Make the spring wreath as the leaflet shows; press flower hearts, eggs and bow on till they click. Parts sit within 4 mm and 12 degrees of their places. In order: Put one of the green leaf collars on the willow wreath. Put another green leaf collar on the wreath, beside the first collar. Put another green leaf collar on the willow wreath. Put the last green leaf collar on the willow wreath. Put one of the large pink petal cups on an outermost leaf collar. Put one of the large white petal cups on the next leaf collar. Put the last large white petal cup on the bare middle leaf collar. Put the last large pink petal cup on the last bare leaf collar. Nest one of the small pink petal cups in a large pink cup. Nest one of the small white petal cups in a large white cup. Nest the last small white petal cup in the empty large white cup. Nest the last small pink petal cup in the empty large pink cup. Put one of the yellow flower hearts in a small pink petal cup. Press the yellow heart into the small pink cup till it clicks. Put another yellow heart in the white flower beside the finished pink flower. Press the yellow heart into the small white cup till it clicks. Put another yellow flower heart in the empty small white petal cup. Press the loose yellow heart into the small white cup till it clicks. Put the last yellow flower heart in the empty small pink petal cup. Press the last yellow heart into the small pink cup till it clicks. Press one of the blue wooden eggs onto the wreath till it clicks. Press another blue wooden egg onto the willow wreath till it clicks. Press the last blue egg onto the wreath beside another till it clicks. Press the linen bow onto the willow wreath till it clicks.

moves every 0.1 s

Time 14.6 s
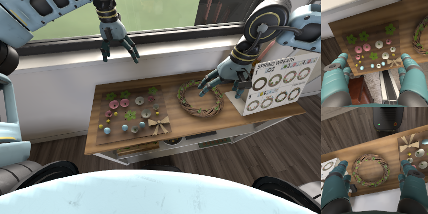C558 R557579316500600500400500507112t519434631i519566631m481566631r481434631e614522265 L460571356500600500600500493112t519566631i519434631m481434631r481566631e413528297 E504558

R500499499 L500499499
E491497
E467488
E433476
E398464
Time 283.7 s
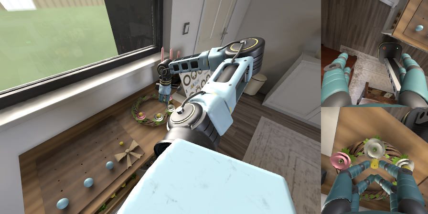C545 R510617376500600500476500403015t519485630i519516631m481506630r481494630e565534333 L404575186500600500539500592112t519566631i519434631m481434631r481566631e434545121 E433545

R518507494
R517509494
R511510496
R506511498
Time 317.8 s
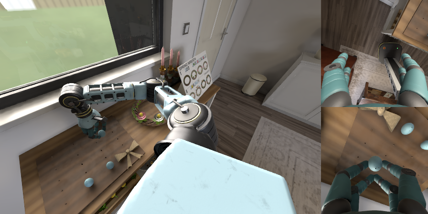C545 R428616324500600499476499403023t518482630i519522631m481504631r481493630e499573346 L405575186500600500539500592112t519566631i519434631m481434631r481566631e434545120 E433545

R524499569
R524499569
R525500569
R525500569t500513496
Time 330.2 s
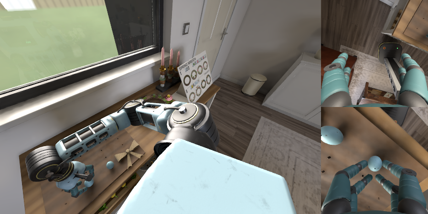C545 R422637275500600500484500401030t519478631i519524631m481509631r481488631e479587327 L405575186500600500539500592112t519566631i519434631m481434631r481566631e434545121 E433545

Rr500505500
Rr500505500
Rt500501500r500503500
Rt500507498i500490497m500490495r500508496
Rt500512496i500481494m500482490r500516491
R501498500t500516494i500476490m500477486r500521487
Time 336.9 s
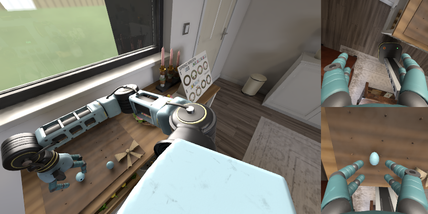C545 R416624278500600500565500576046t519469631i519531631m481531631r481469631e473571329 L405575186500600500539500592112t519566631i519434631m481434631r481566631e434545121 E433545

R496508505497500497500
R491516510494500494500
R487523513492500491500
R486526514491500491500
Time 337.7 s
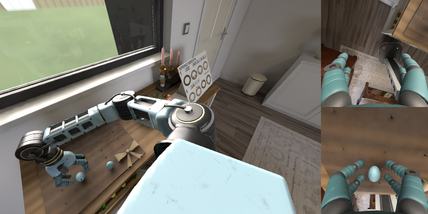C545 R411637282512599490565500576046t519469631i519531631m481531631r481469631e471576325 L405575186500600500539500592112t519566631i519434631m481434631r481566631e435545121 E433545

R501509501
hold
hold
R501500500
hold
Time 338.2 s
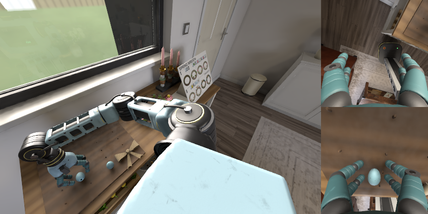C545 R411639282512599490565500576046t519469631i519531631m481531631r481469631e471576325 L405575186500600500539500592112t519566631i519434631m481434631r481566631e434545121 E433545

hold
Rt500505500i500495500m500495500r500505500
hold
Rt500505500i500495500m500495500r500505500
Rt500505500i500495500m500495500r500505500
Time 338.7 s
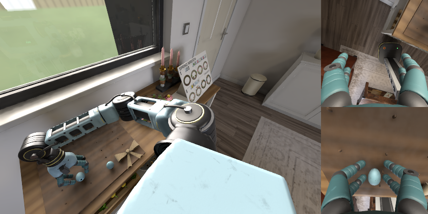C545 R411639282512599490565500576037t519474631i519527631m481527631r481473631e471576325 L405575186500600500539500592112t519566631i519434631m481434631r481566631e434545121 E433545

Rt500505500i500495500m500495500r500505500
Rt500505500i500495500m500495500r500505500
Rt500505500i500495500m500495500r500505500
Rt500505500i500495500m500498500r500501500
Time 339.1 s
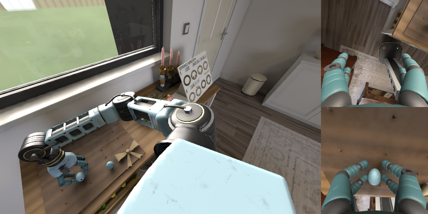C545 R411639282512599490565500576026t519480631i519522631m481523632r481477631e471576325 L405575186500600500539500592112t519566631i519434631m481434631r481566631e434545121 E433545

Rt500505500i500495500m500500499
Rt500505500i500495500
Rt500505500i500495500
Rt500505500i500495500
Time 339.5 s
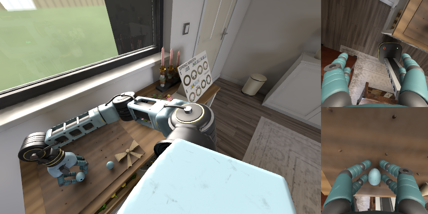C545 R411639282512599490565500576015t519485631i519517631m481523631r481477631e471576325 L405575186500600500539500592112t519566631i519434631m481434631r481566631e434545121 E433545

Rt500505500i500495500m500501500
Rt500505500i500495500
Rt500505500i500495500
Rt500505500i500495500
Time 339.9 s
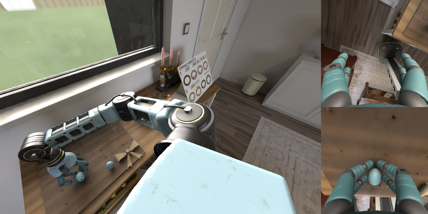C545 R411639282512599490565500576004t519491631i519512631m481524631r481477631e471576325 L405575186500600500539500592112t519566631i519434631m481434631r481566631e434545121 E433545

Rt500505500i500495500
Ri500495500
Ri500495500
Rt500504498i500495497m500495499r500506498
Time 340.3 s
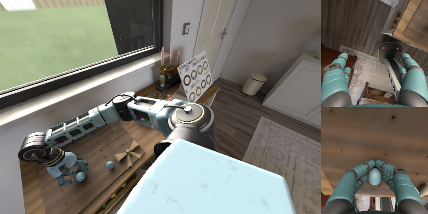C545 R411639282512599490565500576000t519494632i519508632m481524631r481477631e471576325 L405575186500600500539500592112t519566631i519434631m481434631r481566631e434545121 E433545

Rt500507497i500490495m500489498r500512497
Rt500508496i500488494m500487497r500513496
R501497500
R502491500
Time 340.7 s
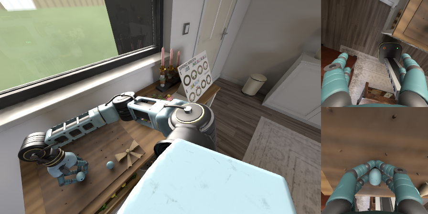C545 R411639282512599490565500576000t519496631i519507631m481522631r481480631e471576325 L405575186500600500539500592112t519566631i519434631m481434631r481566631e434545121 E433545

R502482500501500502500
R502472500504500505500
R502465500507500508500
R502461500508500510500
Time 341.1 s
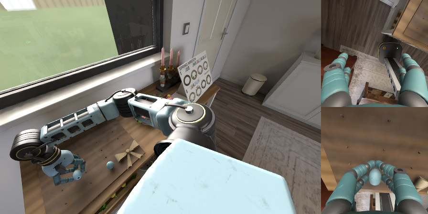C545 R411630282506600494565500576000t519496631i519507631m481522631r481480631e472573327 L405575186500600500539500592112t519566631i519434631m481434631r481566631e434545121 E433545

R502466500507500509500
R502478500505500506500t500502499i500496498m500496499r500504499
R502489500
Rt500502499i500497498
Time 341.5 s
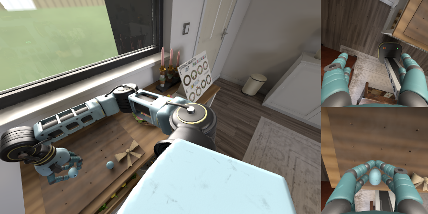C545 R411623282500600500565500576000t519495631i519508631m481523631r481479631e472569329 L405575186500600500539500592112t519566631i519434631m481434631r481566631e434545121 E433545

Rt500502499r500505499
hold
hold
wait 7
R493494485500496500500
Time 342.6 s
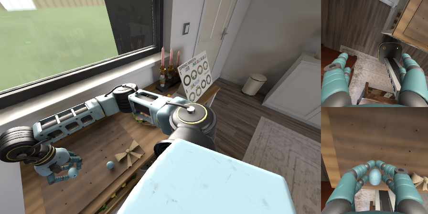C545 R411623282500600500565500576000t519495631i519508630m481523631r481479631e472569329 L405575186500600500539500592112t519566631i519434631m481434631r481566631e434545121 E433545

R485488469500491500500
R478482454500488500500t500501499
R477481451501487501500
R484485463504491506500
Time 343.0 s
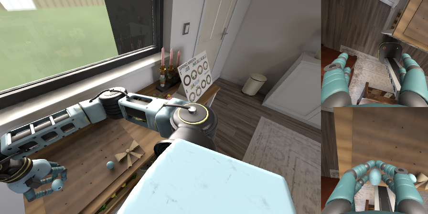C545 R404618269500600501555499583000t519495630i519508630m481523631r481479631e464567320 L405575186500600500539500592112t519566631i519434631m481434631r481566631e435545121 E433545

R494491479507494513500
R501496492510498518500
R505498497511499520500
R505500498512500520500
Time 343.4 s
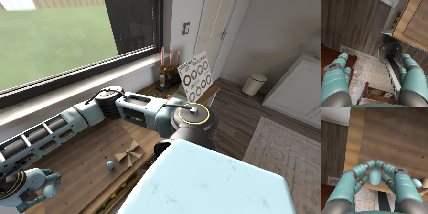C545 R403617266482598511552500585000t519495630i519508630m481523631r481479631e462565318 L405575186500600500539500592112t519566631i519434631m481434631r481566631e434545121 E433545

R504500497512500520500t500502499
R504500497512500520500
R505500498512500520500
R506501498512500520500
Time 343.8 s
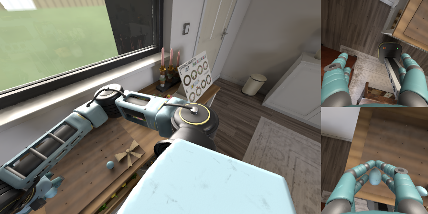C545 R404617265462589524552500585000t519495630i519508630m481523631r481479631e463564319 L405575186500600500539500592112t519566631i519434631m481434631r481566631e434545121 E433545

R506501499512500520500
R506501498512500520500
R505501497512500520500e494497490
R505502497512500520500e491491485
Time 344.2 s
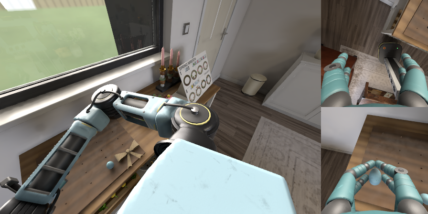C545 R405617265443575535553500585000t519495630i519508630m481523631r481479631e462563317 L405575186500600500539500592112t519566631i519434631m481434631r481566631e434545121 E433545

R505502497512500521500e489487481
R506503498513500520500e488485478
R506503498512500520500e487485472
R506503498512500520500e487485469
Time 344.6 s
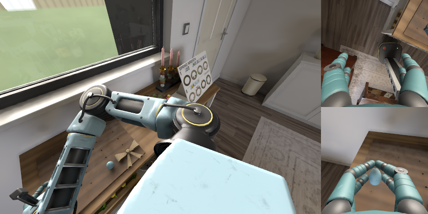C545 R406618264429555544552500585000t519495630i519508630m481523631r481479631e458559311 L405575186500600500539500592112t519566631i519434631m481434631r481566631e434545121 E433545

R506503498512500520500e487487464
R505504498512500520500e488491460
R505504498513500520500e490497459 Le498504501
R505504498513500520500e492502458 Le500498500
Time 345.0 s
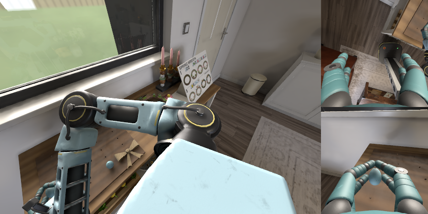C545 R407618264419532550552500585000t519495630i519508630m481523631r481479631e454555299 L405574187500600500539500592112t519566631i519434631m481434631r481566631e434545121 E433545

R505504498513500520500e495510461
R505505498512500520500e497514462
R505507498511500519500e499515462
R504513498508500514500e501519471
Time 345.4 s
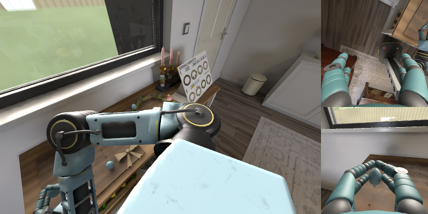C545 R408620263415507552552500585000t519495630i519508630m481523631r481479631e453559287 L405575187500600500539500592112t519566631i519434631m481434631r481566631e434545121 E433545

R503522498e503524480
R502529499
R502532501
R502528501
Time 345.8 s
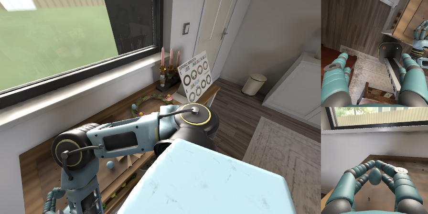C545 R408629263415501552552500585000t519495630i519508630m481523631r481479631e454567281 L405575187500600500539500592112t519566631i519434631m481434631r481566631e434545121 E433545

R502521500
R501514500
R501508501
R501505501
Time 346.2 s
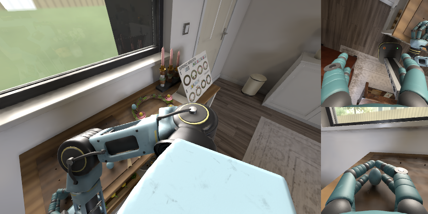C545 R408634263415502552552500585000t519495630i519508630m481523631r481479631e455571280 L405575187500600500539500592112t519566631i519434631m481434631r481566631e434545121 E433545

hold
hold
hold
hold
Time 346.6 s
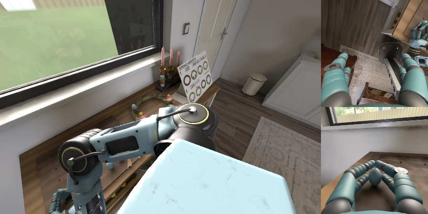C545 R408634263415502552552500585000t519495630i519508630m481523631r481479631e455572280 L405575187500600500539500592112t519566631i519434631m481434631r481566631e434545121 E433545

Rt500499500i500500499m500497499r500503499
Rt500487501i500511501m500501500r500497500
Rt500476501i500521501m500506500r500492500
Rt500476500i500523501m500507500r500491500
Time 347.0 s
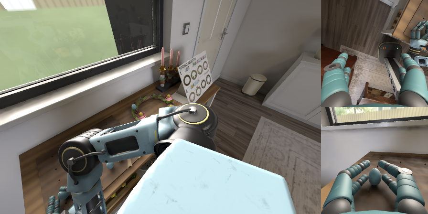C545 R408634263415502552552500585025t519479632i519520631m481526631r481475631e455572280 L405575187500600500539500592112t519566631i519434631m481434631r481566631e434545121 E433545

Ri500516500m500507500r500492500
Rm500504500
Rr500498500
Ri500501500
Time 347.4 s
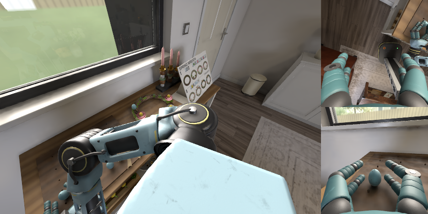C545 R408634263415502552552500585047t519468631i519532631m481531631r481469631e455572280 L405575187500600500539500592112t519566631i519434631m481434631r481566631e434545121 E433545

Rt500501500
Ri500499500
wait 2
R501496500
R502491500
R501482501
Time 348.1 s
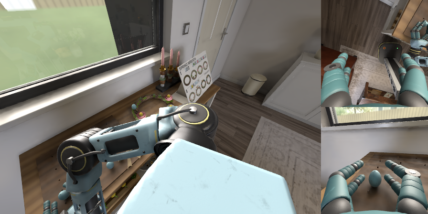C545 R408633263415502552552500585046t519469631i519531631m481531631r481469631e455571280 L405575187500600500539500592112t519566631i519434631m481434631r481566631e434545121 E433545

R501473501e495481509
R501466501e495476510
R501462500e495470506
R501467501498500497500e496467506
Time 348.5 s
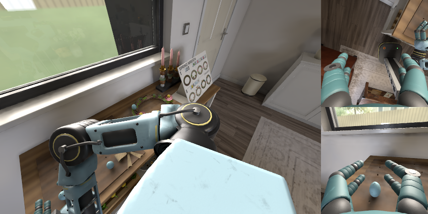C545 R408623263415503552552500585046t519469631i519531631m481531631r481469631e453564283 L405575187500600500539500592112t519566631i519434631m481434631r481566631e434545121 E433545

R500477502495500491500e497469513
R498487503491500486500e498471519
R497493503489500482500
R497495503488500481500
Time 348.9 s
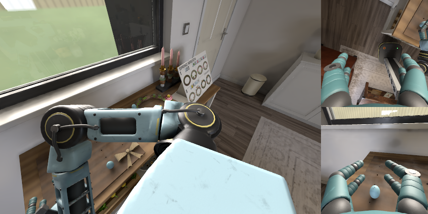C545 R407619263416520551552500585046t519469631i519531631m481531631r481469631e453554288 L405575187500600500539500592112t519566631i519434631m481434631r481566631e434545121 E433545

R497496503488500480500
R497496502487500480500
R497496502487500480500
R497497502487500480500
